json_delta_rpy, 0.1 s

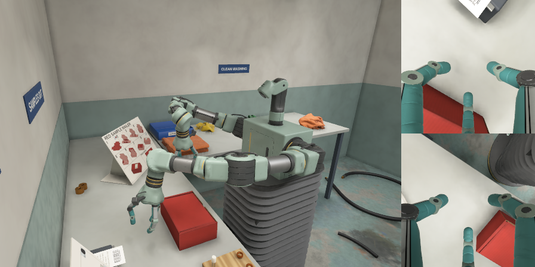R 396 -213 181, -11 -20 -97, 1 98 -20, 73, tips 0 -44 147, 38 22 147, -38 23 146. L 664 52 103, 27 5 -96, 89 -40 23, 66, tips 0 42 146, 35 -20 147, -35 -20 146. Base. Camera 831 783 701, -44 -83 -33, -89 46 2

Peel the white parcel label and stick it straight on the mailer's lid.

{"left": {"position": {"x": 6.9, "y": 7.0, "z": 2.3}, "rotation": {"roll": 1.2, "pitch": -2.2, "yaw": -2.7}, "grip": 0.33}}
